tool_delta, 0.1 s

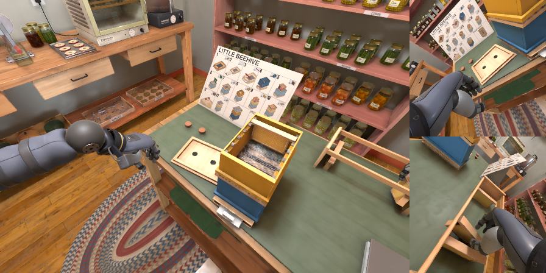R 650 520 304, 1 100 0, -73 1 68, 15, tips 15 27 124, 15 69 126, 6 44 74, -10 40 66, -21 39 60. L -179 486 352, 0 100 0, -62 0 -78, 24, tips 15 -27 124, 21 -66 125, 4 -66 125, -12 -67 122, -28 -68 109. Base. Camera 1420, 0 72 69, 100 0 0

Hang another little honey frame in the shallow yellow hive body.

R500499501500500500501t500500500i500500500m500500500r500500500l500500500 L500500500500500500499t500500500r500500500l500500500 B500500500
